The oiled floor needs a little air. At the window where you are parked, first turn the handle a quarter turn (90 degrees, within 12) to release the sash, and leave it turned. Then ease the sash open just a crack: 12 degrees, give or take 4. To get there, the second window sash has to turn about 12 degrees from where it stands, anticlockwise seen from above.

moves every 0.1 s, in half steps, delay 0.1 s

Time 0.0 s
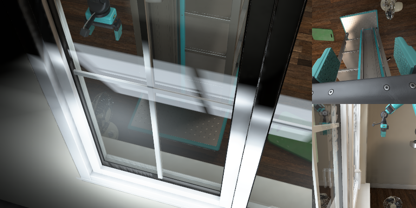C556 R439801534500600500405500531094e464703590

hold
R513506493494498500500
R530516482484494501500
R554528467480492503500
R576540455477490502500
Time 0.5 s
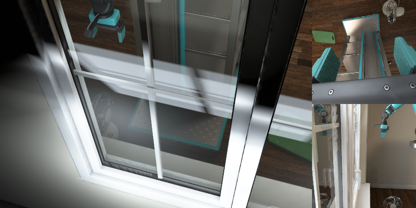C556 R443804532500600493404502528094e465703590

R590548449477490502500
R593550449477490502500
R596548446476492501500
R596548446476492501500
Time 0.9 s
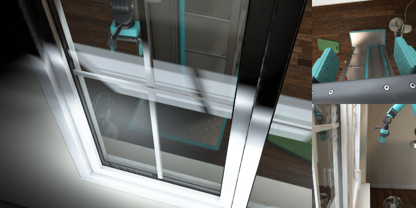C556 R461813521499598478402503521094e469705584

R596548446476490501500
R594548448476490501500
R594548448476490501500
R596548446477490502500
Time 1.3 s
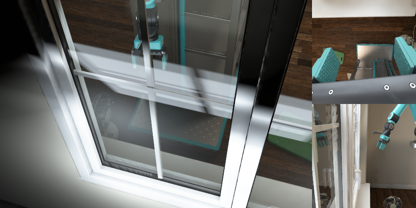C556 R480823510500592462401505514094e477710573

R593548446477490502500
R593548446475490502500
R593548446475492502500
R596548446477492502500
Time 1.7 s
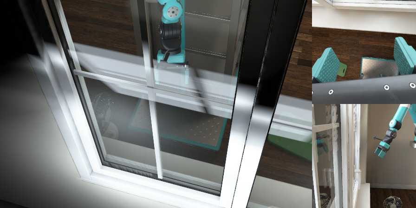C556 R500833500501585447400505507094e490719561

R598548446477490502500
R594546448476490501500
R593546449476490501500
R594546448477490502500
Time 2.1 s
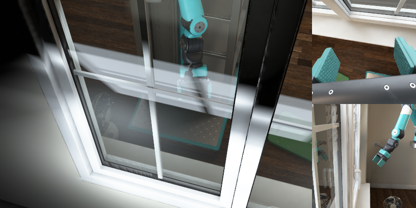C556 R519843489504576435400505499094e506733553

R596548446476490504500
R593546449475492502500
R580540456476492501500
R564530466477492502500
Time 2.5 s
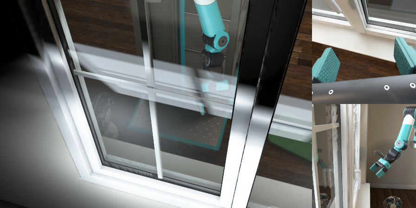C556 R539853478507564423400502492094e521750550

R539518477483492503500
R519508490490496501500
hold
hold
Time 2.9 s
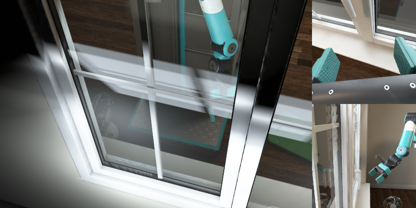C556 R546856474510556418401500488094e527761549

R499500499
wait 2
R499500499
hold
R499500499
hold
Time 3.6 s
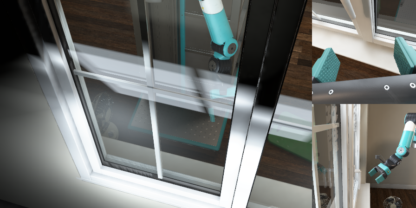C556 R546856474510556418401500488094e527761549

hold
R516500465484502498472
R534502431469506497460
R545506414462508498460
R542502417460506497471
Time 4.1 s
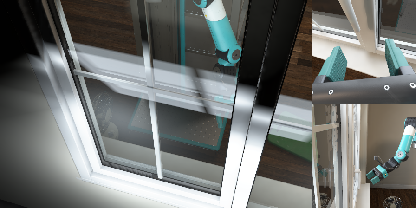C556 R550856465508544411400499491056e529769548

R530504416460506497500
R511506420463506497500
R501506438473504498500
R499504459489502500500
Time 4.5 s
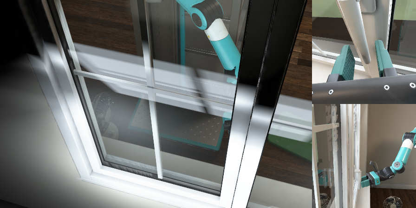C556 R554858448504520402400500496038e530794547

R502502479
hold
hold
R500498500499500499463
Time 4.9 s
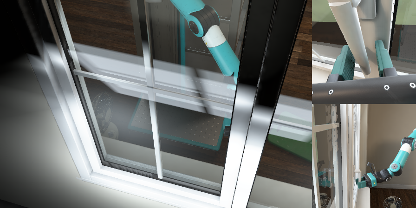C556 R555858444504518402400499496038e527804547

hold
R500500500500500500500
hold
hold
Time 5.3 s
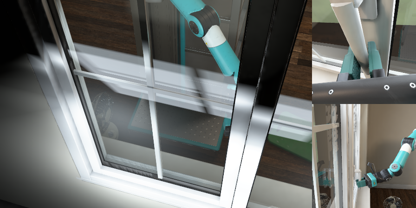C556 R555858444504517402400500496017e527804548

hold
R486500503505500514500
R476500507511500531500
R466500508513500543500
R464496509513500545500
R464494509513502545500
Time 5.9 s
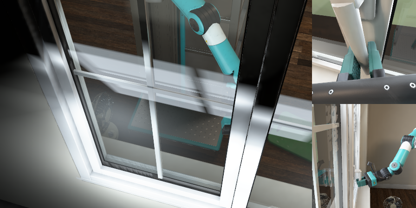C556 R552858445502522402401487495017e528799546

R464492509515502547500
R464490509515502547500
R464486509513500545500
R464484509513500545500
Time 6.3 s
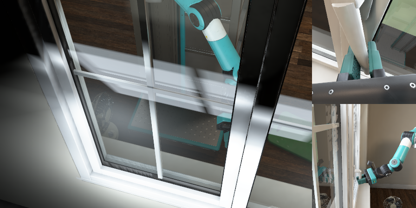C556 R547857447494530405408461493017e528792546

R467482509513502545500
R469480508513502545500
R469478508513502545500
R470476507513500545500
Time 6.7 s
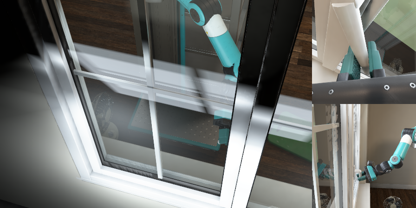C556 R542854448486535408422439489017e528787546

R473474507513500545500
R473472507513500545500
R476470507513500545500
R477468505512500547500
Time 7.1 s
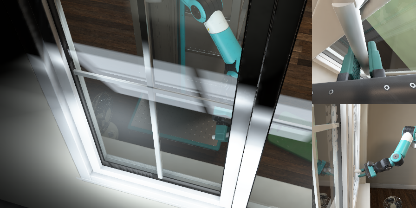C556 R538850450476538411441421482017e529783546

R479468504512500547500
R482466504513500545500
R484466504512500544500
R487466501512500544500
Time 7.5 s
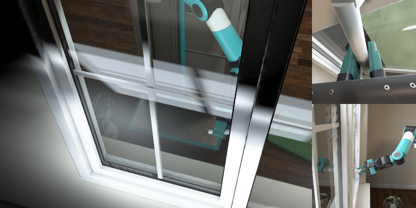C556 R535845451465538414465410474017e530783547

R489466503512500544500
R493474507508498531500
R497484514503496517500
R501490530501494510500
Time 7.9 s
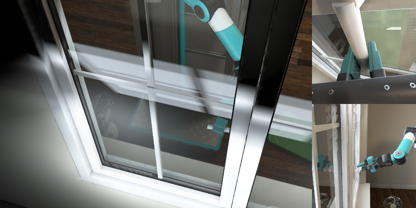C556 R534840451457535417486407468017e531785548

R505492543500490508500
R506492558500486508500
R506492567501486507500
R505492568503486509500
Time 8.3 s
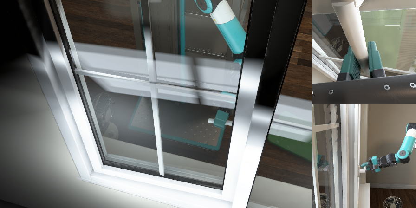C556 R536840459463534414488406468017e533775551

R503492564503486509500
R501492555500488508500
R498492547500490508500
R497492531500494508500
